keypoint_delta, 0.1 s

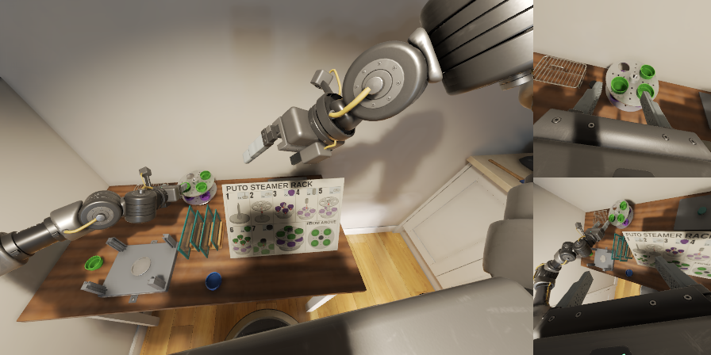R 16 235 273, -56 77 29, 80 42 42, 110. L -357 529 444, -7 58 81, 100 1 8, 68. Base. Camera 1536, 0 73 68, 100 0 0

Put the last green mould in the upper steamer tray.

R500500500 L457493463504500499503500502 B500500500
